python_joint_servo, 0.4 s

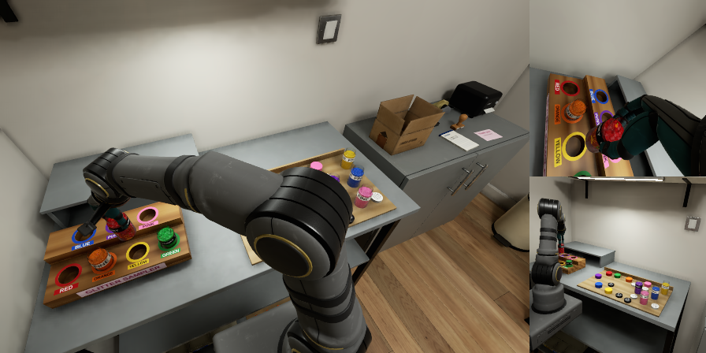R joints -25 11 16 98 -7 35 6, 434 320 1027, 0 -1 -100, 79 62 -1, 35, tips 13 14 105, 18 62 105, 3 62 106. Torso joints 510. Base. Camera 15 129 1485, 65 -27 -71, -38 -93 0
arm.servo_j([-0.437, 0.191, 0.277, 1.710, -0.118, 0.613, 0.098])
arm.gripper.move(0.035)
arm.move_thumb(0.013, 0.014, 0.105)
arm.move_index(0.018, 0.062, 0.105)
arm.move_middle(0.003, 0.062, 0.106)
torso.move(0.510)
base.move(0.000, 0.000, 0.000)

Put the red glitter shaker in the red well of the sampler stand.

arm.servo_j([-0.679, 0.592, 0.276, 1.216, -0.188, 0.708, 0.054])
arm.gripper.move(0.021)
arm.move_thumb(0.014, 0.031, 0.101)
arm.move_index(0.017, 0.052, 0.104)
arm.move_middle(0.003, 0.054, 0.104)
